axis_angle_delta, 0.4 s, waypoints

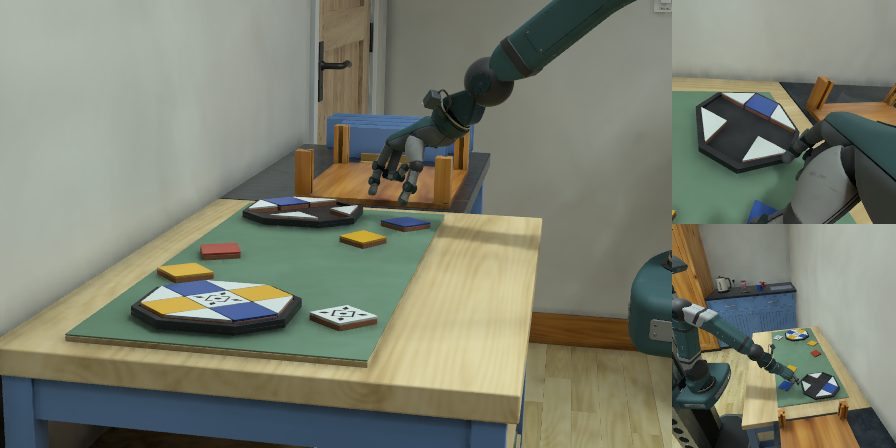R 557 -13 63, 23 34 -91, 83 -55 1, 44, tips 15 7 124, 15 88 126, 6 43 74. Camera -49 1632 408, 38 -90 -22, -92 -39 2

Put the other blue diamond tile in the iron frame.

position: -3.0 0.3 -1.6; rotation: -0.43 0.64 0.64 1.7; gripper: 4.4; thumb: 0.0 0.0 0.0; index: 0.0 0.0 0.0; middle: 0.0 0.0 -0.1
